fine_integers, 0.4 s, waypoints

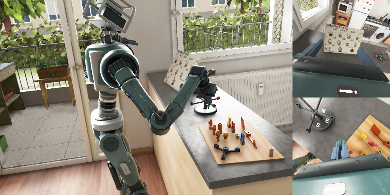R 472 -253 141, 41 34 -85, 64 -77 0, 6. L 275 554 371, 95 -7 -29, -7 -100 -1, 110. Base. Camera -75 -1347 612, 19 92 -33, 97 -23 -9
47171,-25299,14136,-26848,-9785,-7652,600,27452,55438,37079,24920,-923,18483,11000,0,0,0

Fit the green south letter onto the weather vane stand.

42291,-11110,14815,-29518,-2900,-8478,0,27458,55441,37093,24916,-924,18484,11000,-3,-1,0
